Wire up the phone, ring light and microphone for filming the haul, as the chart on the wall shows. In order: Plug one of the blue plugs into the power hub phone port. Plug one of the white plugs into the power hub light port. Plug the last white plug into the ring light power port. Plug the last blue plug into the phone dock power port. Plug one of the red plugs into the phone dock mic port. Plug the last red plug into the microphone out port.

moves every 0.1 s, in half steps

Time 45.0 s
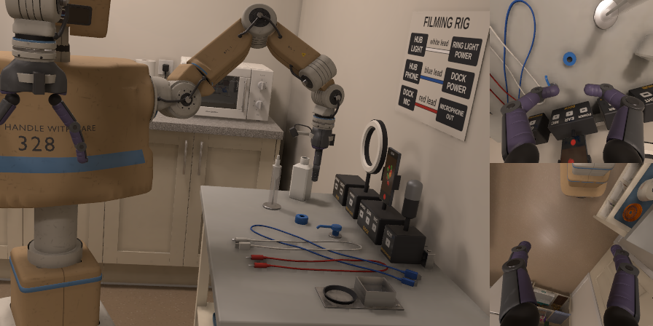C515 R426562442500600500585500552126t500426646i500574647e373495467 L559604594500600500517500599035t500527630i500475630e508506604

L497500494
hold
hold
hold
hold
B500501496
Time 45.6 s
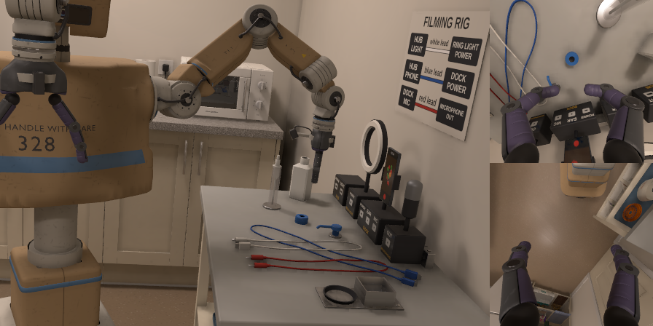C515 R425562442500600500585500552126t500426646i500574647e373495467 L559604593500600500518500598035t500527630i500475630e508506603

B502504485
B504509469
B506513454
B507515442
B509517435
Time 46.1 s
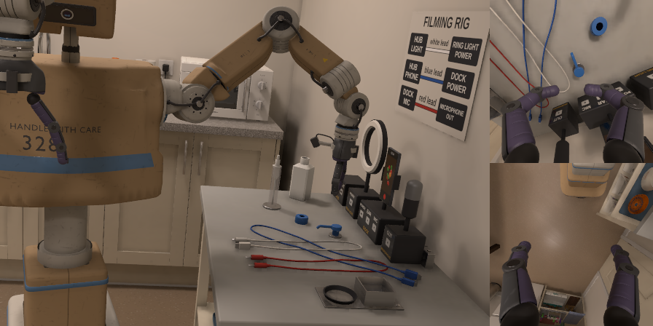C515 R418562440500600500591500540126t500426646i500574647e370496472 L571604572500600500531500595035t500527630i500475630e522506588

B509519432
B509519430
B509517435
B507514446
B505511459
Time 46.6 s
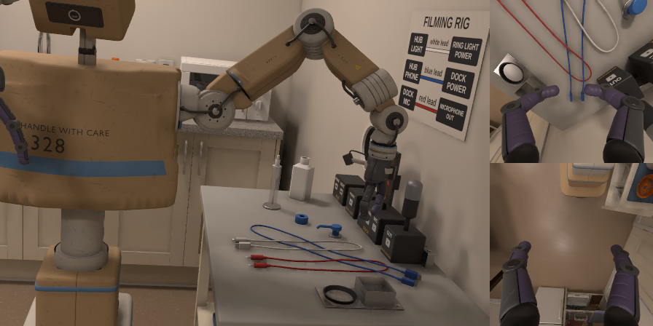C515 R403562439500600500599500516126t500426646i500574647e364495482 L584604527500600501554500584035t500527630i500475630e539506559

B503507473
hold
hold
hold
hold
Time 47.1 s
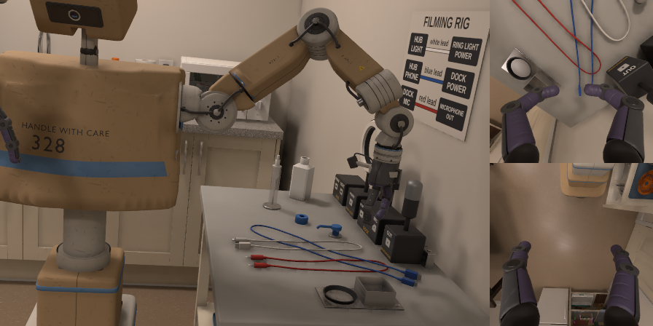C515 R400561439500600500599500513126t500426646i500574647e363495484 L584604522500600500556500583035t500527630i500475630e542506552

L501500501t500498500i500501500 B500500500
L513506501t500494500i500505500
L527514504
L545528506i500505500
L562538506i500505500
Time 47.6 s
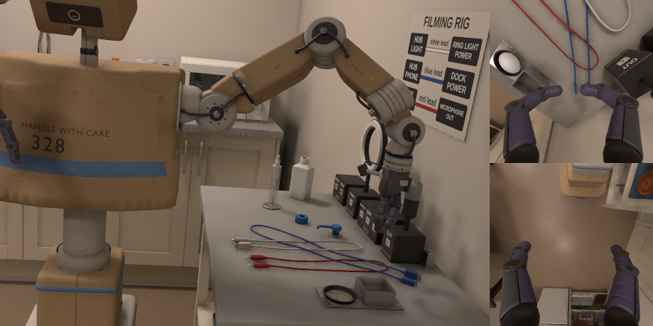C515 R400562439500600500599500513126t500426646i500574647e363495484 L590608522499600500556500583025t500521630i500479630e546510549

L571542506t500498500i500504500
L571542506499498499500
L562536506t500497500
L549528504t500498499i500505498
L534520503t500498500i500501500
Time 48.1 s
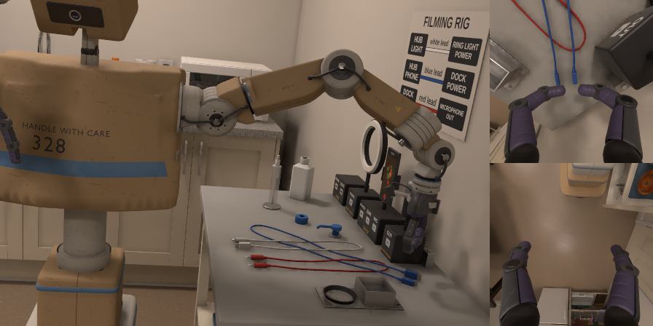C515 R400562439500600500599500513126t500426646i500574647e363495484 L609620524499600500556500583016t500518629i500485629e555525540

L523512503t500497499i500506498
Lt500500501i500498501
Lt500500501
L497496503t500501501
hold
R497498503
hold
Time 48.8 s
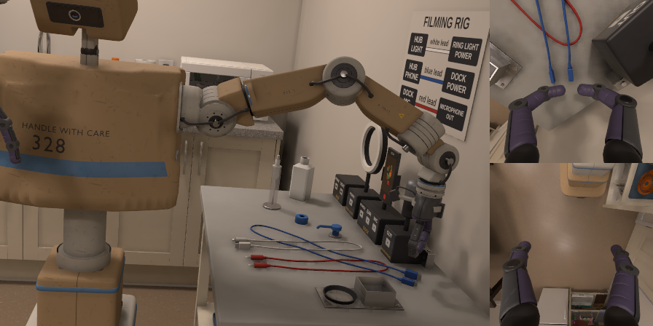C515 R400562439500600500599500513126t500426646i500574647e363495484 L612621524500600500556500583017t500517630i500484630e556529539

hold
hold
hold
L496494501
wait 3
L493512504491498506500
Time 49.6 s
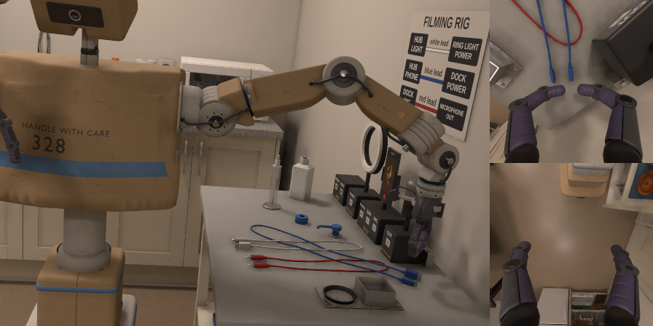C515 R400561439500600500599500513126t500426646i500574647e363495484 L611621524500600500556500583017t500517630i500484630e556529539

L491528506483494511500
L493540507474492514500
L490544507473492515500
L490540504480494511500
L493532501
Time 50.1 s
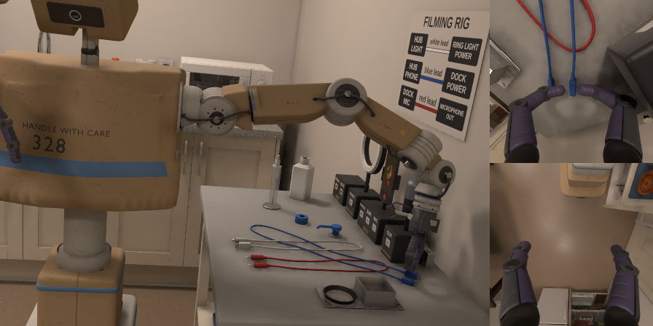C515 R400561440500600500599500513126t500426646i500574647e363495484 L610632524488597481549523584017t500517630i500484630e560541546

L496518501497500500500
L496510501
hold
L496498504
hold
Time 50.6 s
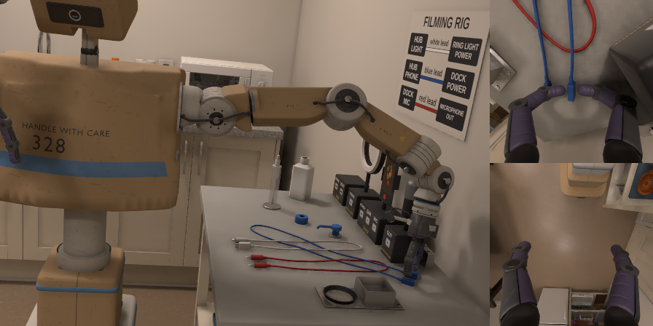C515 R400562439500600500599500513126t500426646i500574647e363495484 L610635524488597480549524584017t500517630i500484630e560544546

hold
hold
L494498503
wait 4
L494494503513500493500
L494490503526500486500
L497486503530500482500
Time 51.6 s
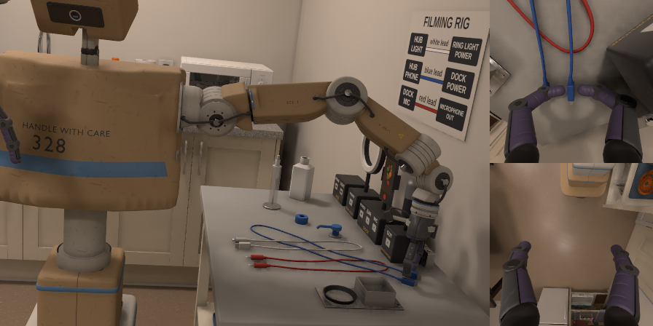C515 R400561439500600500599500513126t500426646i500574647e363495484 L610635524493599489550513585017t500517630i500484630e560540544

L497486503530500482500
L496488504530500482500
L496488504530500482500
L500486508523500486500
L503486511518500490500
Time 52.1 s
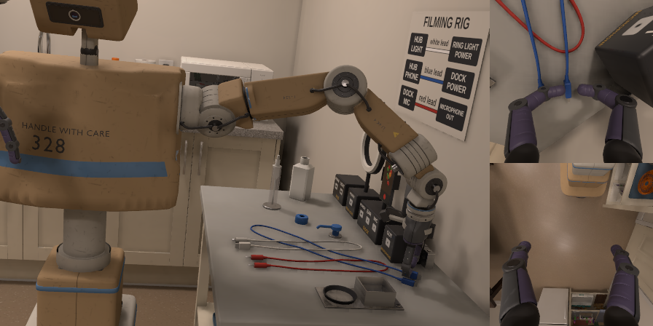C515 R400562439500600500599500513126t500426646i500574647e363495484 L611632526510598516550481585017t500517630i500484630e557533534

L504488513516500490500
L501492513517500489500
L501494513516500490500
L501494513514500492500
L503498511509500494500
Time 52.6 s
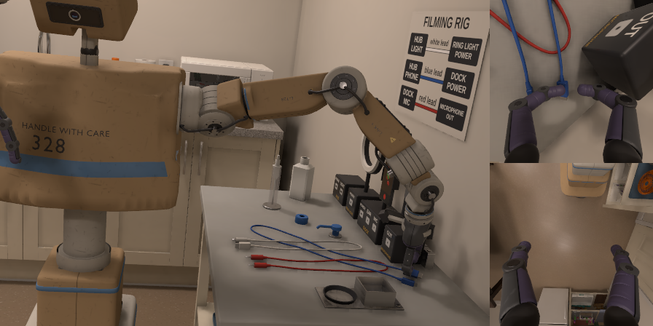C515 R400562439500600500599500513126t500426646i500574647e363495484 L612631529517594529548466581017t500517630i500484630e556533528

L504502513
L503502511
L500500508
hold
L497498503i500500501
hold
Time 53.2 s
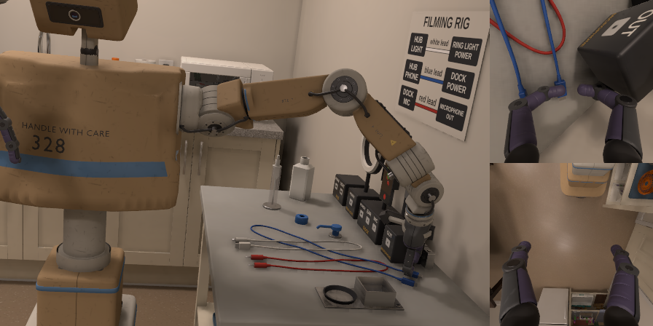C515 R400562439500600500599500513126t500426646i500574647e363495484 L613632530518594530547465581016t500517630i500484630e556534528

hold
L497498503493496504500t500495500i500504501
L496500501486492508500
L494500500483494508500t500495500i500505500
L493500496483498508500t500497500i500505500
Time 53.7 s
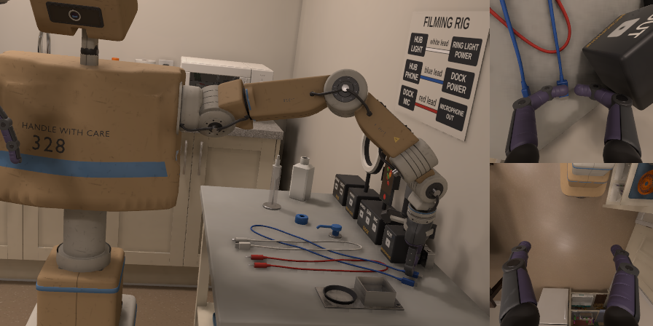C515 R400561439500600500599500513126t500426646i500574647e363495484 L613633530512597521546476585006t500512630i500489630e557535531

L493500496483500508500t500497500i500505500
L493498496486500508500t500497500i500504501
L494498497490500504500t500496500i500504501
L496498499494500503500t500496500
L493498496489500506500t500500499i500501500
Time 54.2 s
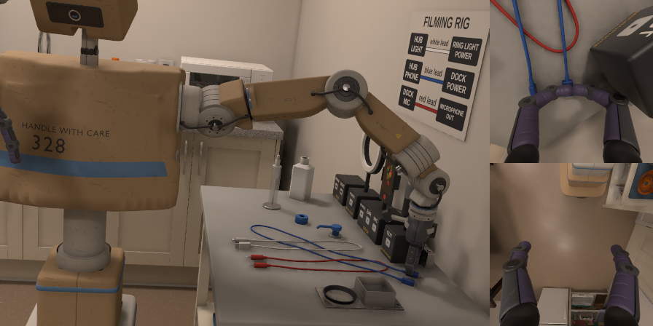C515 R400562439500600500599500513126t500426646i500574647e363495484 L612633528506599511547487587000t500508631i500495631e558536536

L492498494482500510500t500498498i500503498
L493498499487500507500i500504498
L496498501
Lt500492495i500512493
Lt500486490i500520485
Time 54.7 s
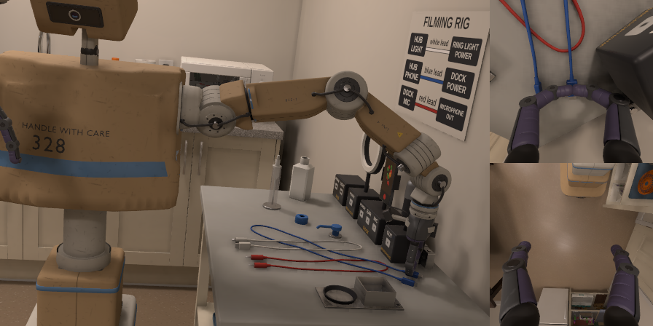C515 R400562439500600500599500513126t500426646i500574647e363495484 L611634527502600504547495588000t500508630i500496630e559537539

Lt500483487i500524480
Lt500484488i500523481
hold
L496496501t500486490i500521483
L494496500t500495495i500510492
L493496496t500506500i500495499
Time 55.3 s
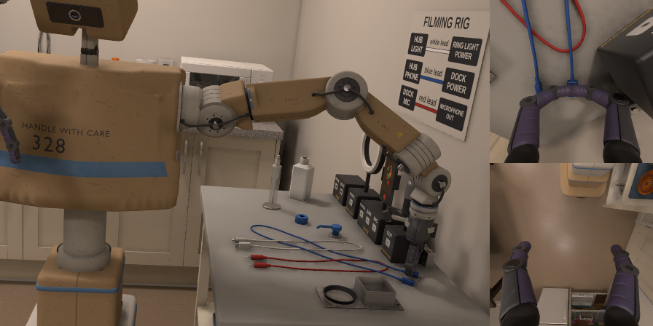C515 R400561439500600500599500513126t500426646i500574647e363495484 L611634526502600504547495588000t500507629i500496629e559537539

L489496491t500511502i500487501
L489494491i500487502
L493494496t500506501i500491502
hold
Li500499500
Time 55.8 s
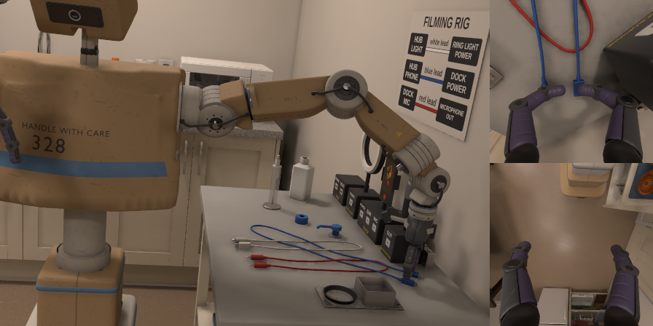C515 R400562439500600500599500513126t500426646i500574647e363495484 L610634524502600504547495588017t500517630i500484630e559536539

hold
Lt500499500
L499498504504500496500
L500498508518498490500
L503500514527498487500i500500501
L503504517526498486500
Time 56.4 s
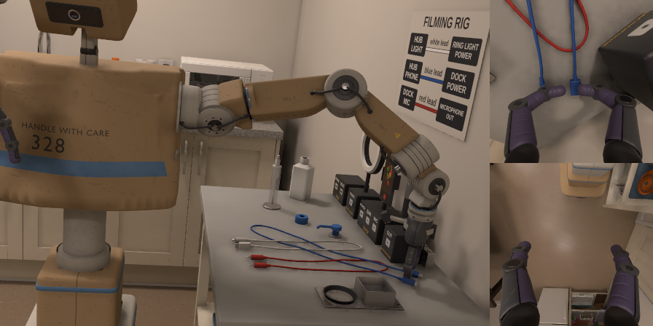C515 R400561439500600500599500513126t500426646i500574647e363495484 L611633526507599515546484587015t500517630i500485629e558535534

L503508517516500490500
L500508511499500501500i500497503
L499504510483500508500i500496504
L499504507474500514500i500495505
L497506506474500514500i500494505
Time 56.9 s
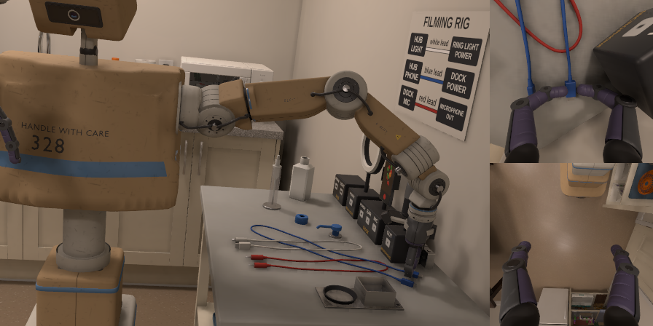C515 R400561439500600500599500513126t500426646i500574647e363495484 L612634527505599509546490588012t500516630i500487628e559537537

L497508506482500510500i500493506
L496510504490500504500i500493506
Li500492507
Li500491507
Li500490508
hold
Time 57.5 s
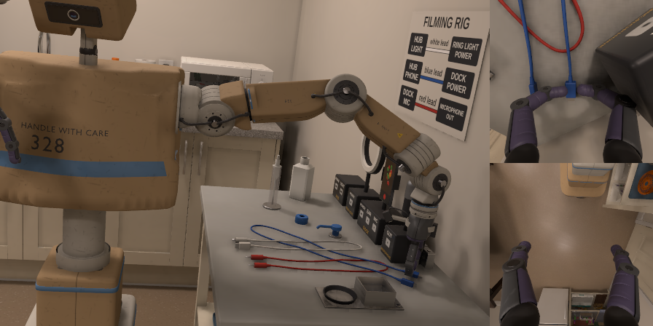C515 R400562439500600500599500513126t500426646i500574647e363495484 L612635527501600500546500589013t500516630i500487628e559539541

Li500489509
L496506504508500497500i500488509
L497502506524500490500i500487510
L496500504533500485500
L496500501531500483500i500487509
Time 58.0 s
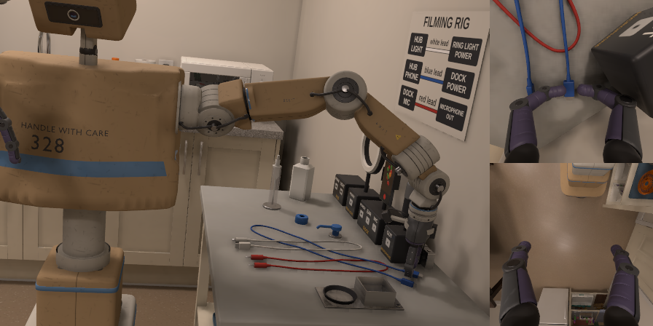C515 R400562439500600500599500513126t500426646i500574647e363495484 L612633528509598516546482587015t500516630i500485630e558537535

L494504503518500490500
L497508506499500501500
L499510510482500510500i500487508
L499510510473500515500
L497512506474500514500
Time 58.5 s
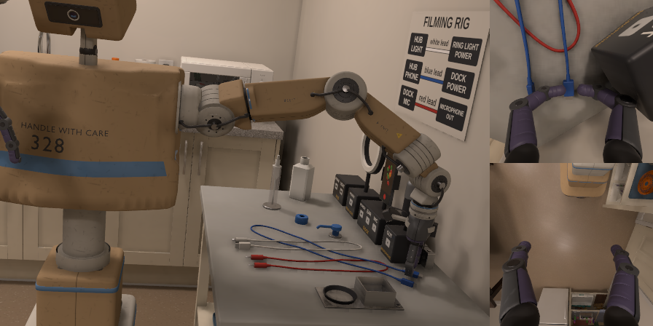C515 R400561440500600500599500513126t500426646i500574647e363495484 L612634528503600506546493588016t500517630i500484630e559537538

L494516503483500508500
L493516501490500504500i500487508
L494514503496500504500
hold
Li500485509
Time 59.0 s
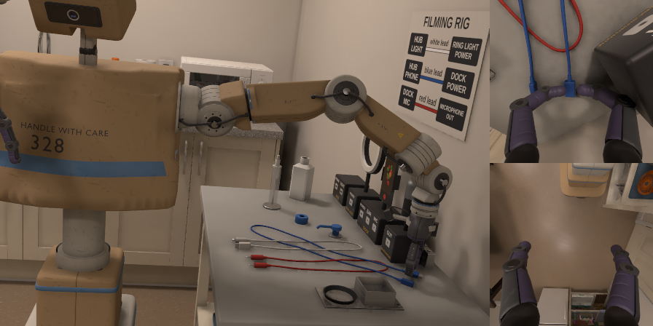C515 R400562439500600500599500513126t500426646i500574647e363495484 L612634527500600500547500588015t500516630i500485629e559539541

hold
Lt500501501
Li500484510
hold
Li500498502
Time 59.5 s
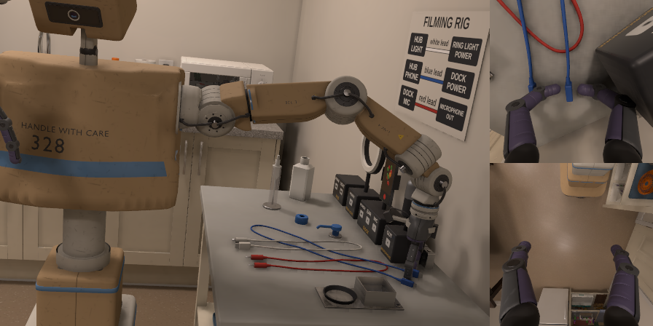C515 R400562439500600500599500513126t500426646i500574647e363495484 L612635527499600499547501588024t500517631i500476635e560540541

Lt500500499i500502500
Lt500497500i500505499
L497500506t500496499i500509497
L499492504t500497500i500509497
Lt500498500i500508498
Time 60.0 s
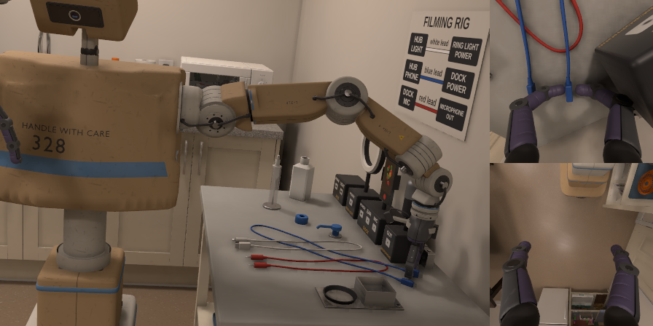C515 R401561439500600500599500513126t500426646i500574647e363495484 L612635527499600500547501589014t500514630i500483632e560540541

L496492501i500506499
L493496501t500498500
L494500500t500498498i500507497
L494500500t500493495i500513491
L494498500t500491494i500516489
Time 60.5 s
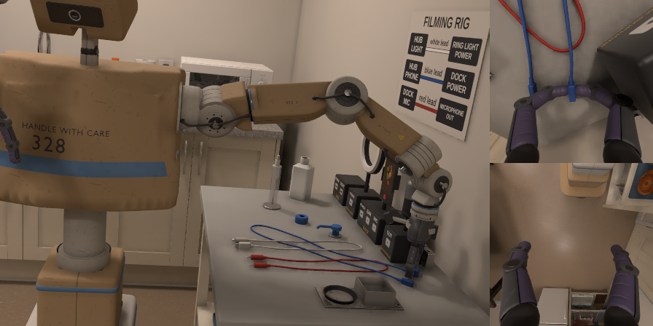C515 R400561439500600500599500513126t500426646i500574647e363495484 L612636527500600500546500589005t500512629i500490630e560540541

L492496497t500494496i500511493
L490496493t500494498i500511495
L490496490t500496499i500509496
L490496493i500508496
L492496494t500497499i500506497
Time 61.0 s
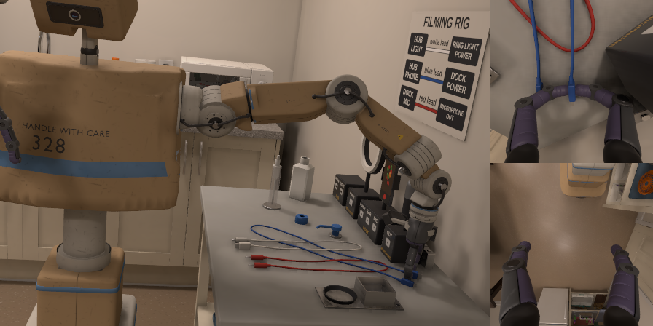C515 R400561439500600500599500513126t500426646i500574647e363495484 L611636525500600500546500589005t500512629i500490630e559539540

Lt500499500i500504498
Li500503499
Lt500499500i500502499
Lt500499500
Li500501499
Lt500499500
Lt500499500i500501500
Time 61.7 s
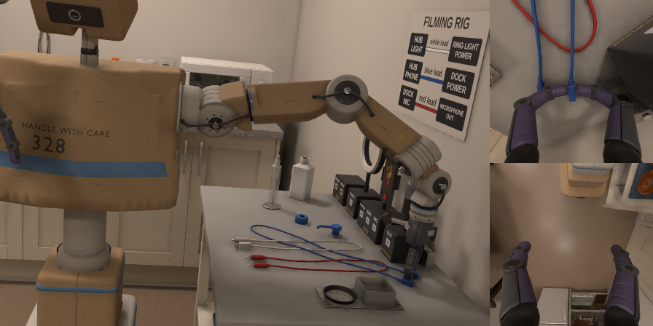C515 R400561439500600500599500513126t500426646i500574647e363495484 L610635524500600500546500589007t500512630i500489631e559539540

Lt500501500i500500501
Lt500503500i500498500
Lt500505500i500496500
hold
Lt500501500i500497500
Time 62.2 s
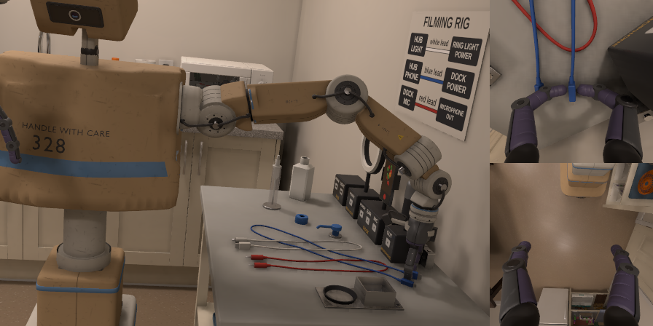C515 R400562439500600500599500513126t500426646i500574647e363495484 L610636524499600500546500589014t500517630i500486631e559539540

hold
Li500498500
hold
hold
L496492501
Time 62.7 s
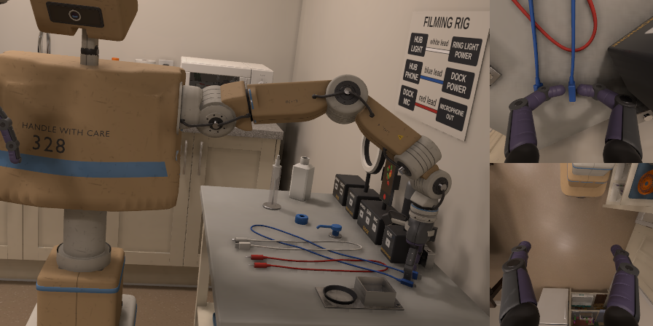C515 R400561439500600500599500513126t500426646i500574647e363495484 L610636524500600500546500589016t500516630i500483631e559539540

L494490503
L494486503
L496482504
L497484503
hold
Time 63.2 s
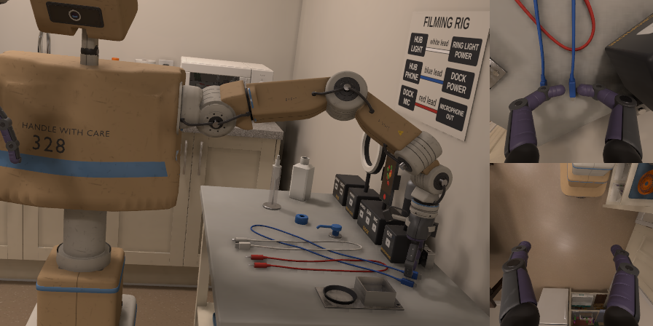C515 R400561439500600500599500513126t500426646i500574647e363495484 L610633524500600500546500589016t500516630i500483631e559537540

hold
L496496504509500494500
L497494506516500490500
L496494504518500490500e493486465
L497494506518500490500
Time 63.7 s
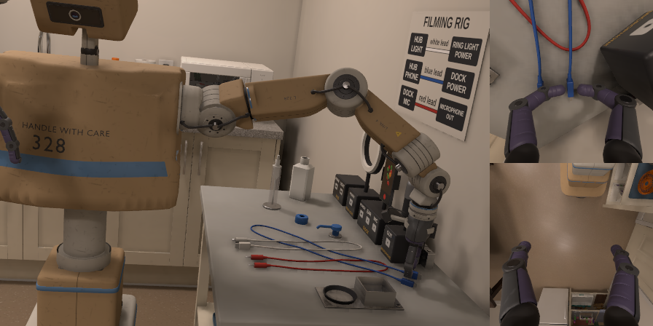C515 R400561439500600500599500513126t500426646i500574647e363495484 L611633525505599509546489588016t500516630i500483631e558535536

L500492508517500492500
L503488511514500492500
L503488514516500490500
L501490513518500490500
L501494513517500492500
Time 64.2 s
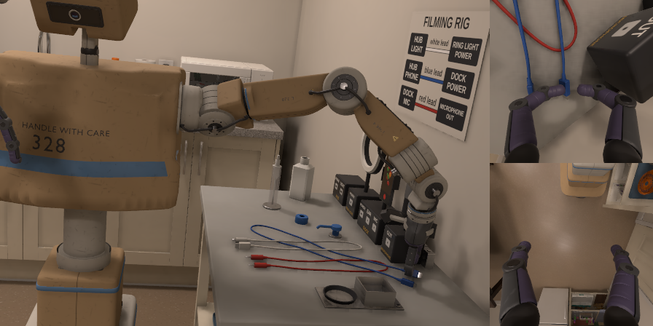C515 R400561439500600500599500513126t500426646i500574647e363495484 L612631528514595527544470584016t500516630i500483631e557533529

L501496513513500493500
L503498511507500496500
L503500511
L501502513
L500502508
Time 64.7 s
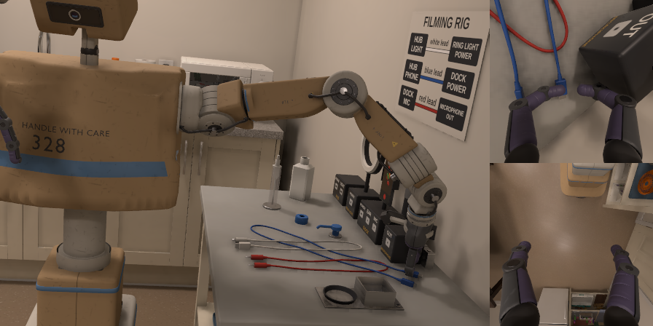C515 R400561439500600500599500513126t500426646i500574647e363495484 L614632530516594531543465583016t500516630i500484631e556535526

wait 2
Li500499500
hold
Li500499501
hold
Lt500495500i500504501
L494498503494498503500
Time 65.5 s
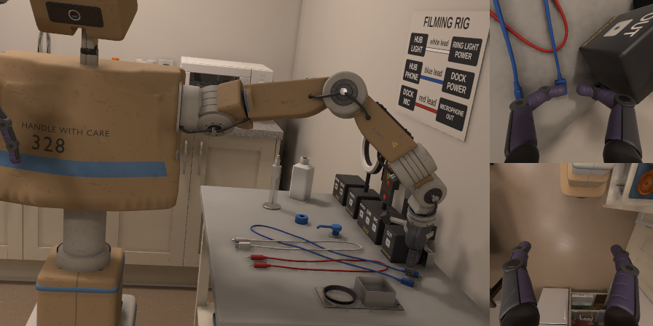C515 R400562439500600500599500513126t500426646i500574647e363495484 L614632530516594531543465583014t500515630i500485630e557535526

L493498504486496506500i500504500
L492498503483496508500t500497500i500505500
L493498499483498508500t500497500i500505500
L493500496484500507500t500497500
L493500493484500507500t500496500i500505500
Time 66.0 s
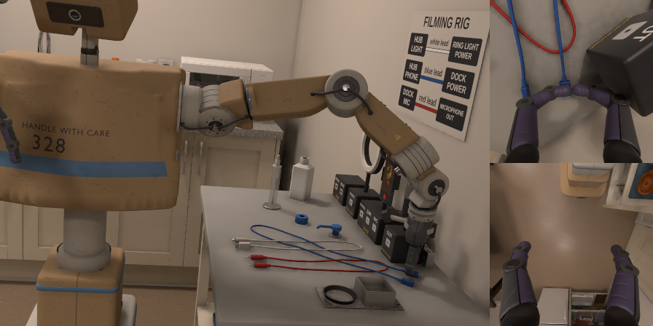C515 R400561439500600500599500513126t500426646i500574647e363495484 L613633529509598518543480588001t500509630i500492630e558535534

L493498496489500506500t500496500
L494496500493500504500t500498500i500501500
L494498497489500506500t500498498i500503498
L492498494482500507500t500498498i500504498
L493498499486500506500
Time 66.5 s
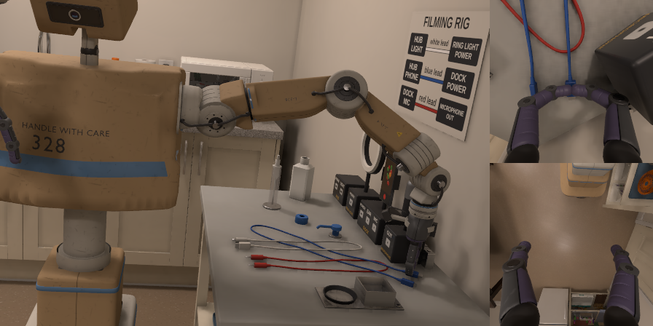C515 R400562439500600500599500513126t500426646i500574647e363495484 L611634527502600504544495590000t500507630i500494630e559536539

hold
Lt500493495i500512492
L496496501t500487491i500520485
Lt500484488i500524481
hold
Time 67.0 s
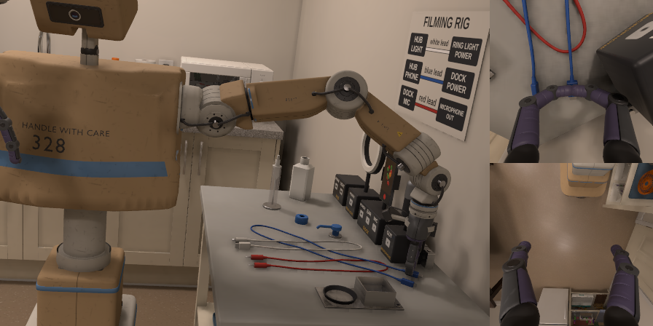C515 R400562439500600500599500513126t500426646i500574647e363495484 L611634527502600504544496590000t500506629i500496629e559536540

Li500523482
L494496500t500491493i500516488
L494496497t500503499i500500497
L492496491t500512501i500487501
L489496489t500513501i500485502
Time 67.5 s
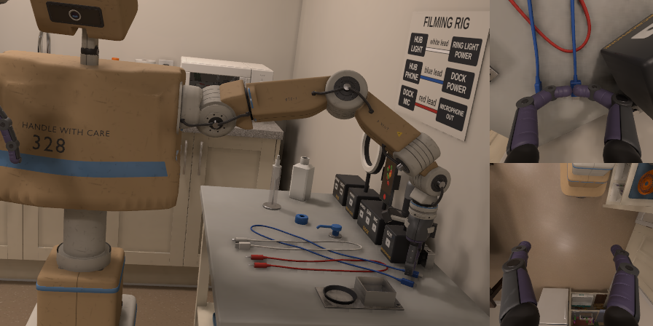C515 R400561439500600500599500513126t500426646i500574647e363495484 L611634525502600504544496590006t500513629i500490629e559536539

L492496494t500509501i500488502
hold
L496496501
hold
L497496503501500499500t500499500i500501500
L499496507513498493500
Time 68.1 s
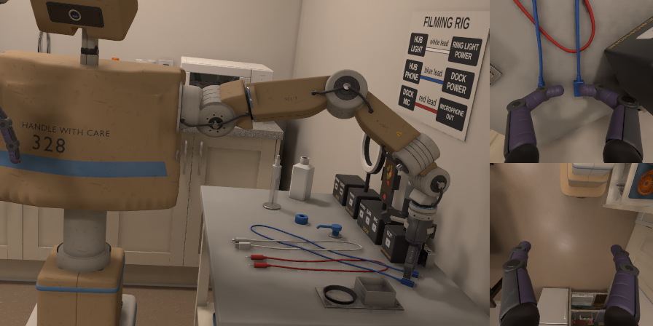C515 R400561439500600500599500513126t500426646i500574647e363495484 L610634525502600504544495590021t500519629i500482630e559536539

L501498510523496489500
L503500514527496487500
L503500514521498490500
L501500513504500499500t500500501
L500500508487500504500
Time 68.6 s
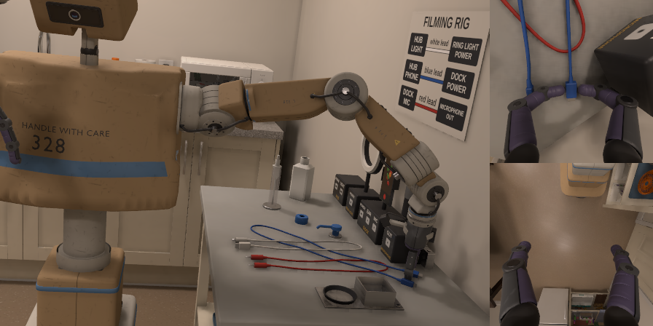C515 R400562439500600500599500513126t500426646i500574647e363495484 L612635528509597521541477588019t500518630i500483630e558536531

L499500507480500508500
L496500504479500510500
L494502500479502510500
L494500497480502508500
L496498499487500504500
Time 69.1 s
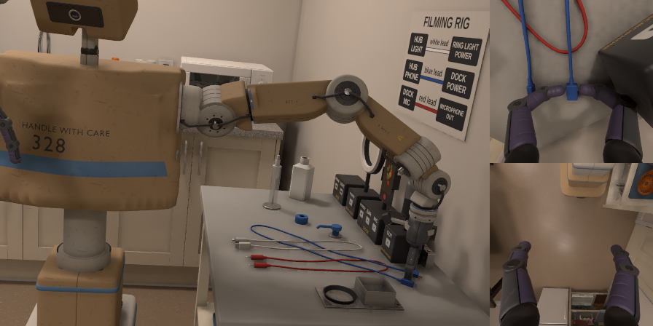C515 R400562439500600500599500513126t500426646i500574647e363495484 L612636527501600502543498590019t500518630i500483630e559539540

hold
L494496503
hold
hold
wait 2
Lt500495500i500505501
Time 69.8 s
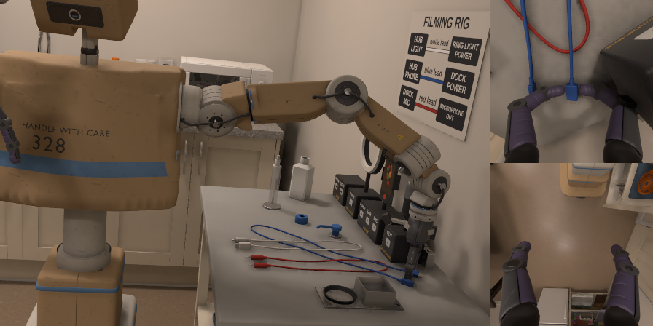C515 R400562439500600500599500513126t500426646i500574647e363495484 L611636527500600500543500590019t500518630i500483630e559539541

hold
Lt500495500i500505500
Lt500498498i500505497
Lt500491493i500515490
Lt500486489i500524483
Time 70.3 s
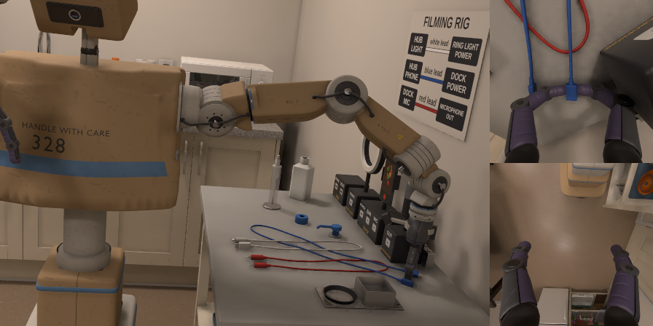C515 R400562439500600500599500513126t500426646i500574647e363495484 L611636527500600500543500590012t500515630i500486630e559539541

L496488501t500484489i500524483
L496476501t500484490i500525484
L489458500500498500500
L477440497500494500500
L463424497500486500500
